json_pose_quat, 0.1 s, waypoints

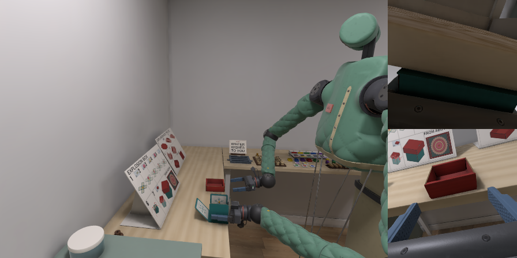R 575 -169 874, 98 4 -17, 4 -100 0, 110. L 693 116 886, 100 -1 0, 1 100 0, 90. Base. Camera 697 942 1457, 11 -97 -20, -99 -11 0
{"right": {"position": [0.575, -0.169, 0.874], "rotation": [0.013, -0.766, -0.013, -0.643], "gripper": 0.110}, "left": {"position": [0.693, 0.116, 0.886], "rotation": [0.707, 0.005, 0.707, -0.005], "gripper": 0.090}, "base": [0.000, 0.000, 0.000]}

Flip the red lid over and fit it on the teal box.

{"right": {"position": [0.619, -0.167, 0.863], "rotation": [0.013, -0.709, -0.013, -0.705]}, "left": {"position": [0.692, 0.115, 0.886]}, "base": [0.000, 0.000, -0.001]}
